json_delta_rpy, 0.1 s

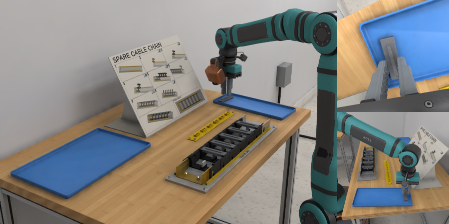R 630 -147 890, 0 0 -100, -100 -7 0, 16. Camera -521 1189 1504, 70 -61 -37, -67 -75 -2

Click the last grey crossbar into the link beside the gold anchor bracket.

{"arm": {"position": {"x": 0.0, "y": -0.1, "z": -4.7}}}
